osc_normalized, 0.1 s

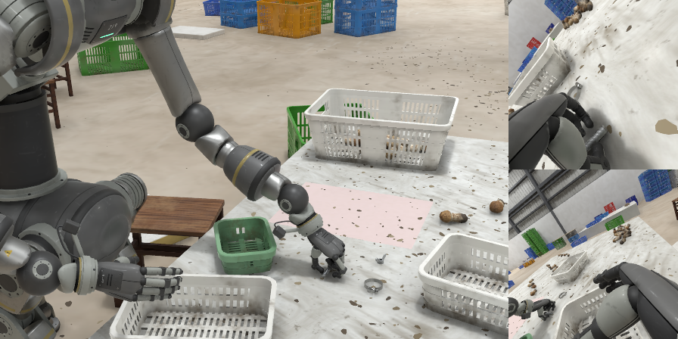R 510 -227 211, 17 92 -35, 98 -19 -2, 81, tips 13 -10 103, 18 89 104, 3 90 105, -11 90 102, -24 88 86. L 731 171 -2, 2 9 -100, -97 26 0, 13, tips 14 -21 90, 14 -57 91, 5 -36 62, -8 -34 55, -18 -32 50. Camera 1031 -1053 791, -34 86 -38, 93 35 -3

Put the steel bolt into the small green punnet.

[0.000, 0.000, 0.000, 0.000, 0.000, 0.000, -1.00, 0.000, 0.000, 0.000, 0.000, 0.000, 0.000, 0.000, 0.000, 0.000, 0.000, 0.000, 0.000, 0.000, 0.000, 0.000, 0.000, 0.026, -0.003, 0.000, 0.000, 0.000, 0.68, 0.000, 0.000, 0.000, 0.000, 0.000, 0.000, 0.000, 0.000, 0.000, 0.000, 0.000, 0.000, 0.000, 0.000, 0.000]
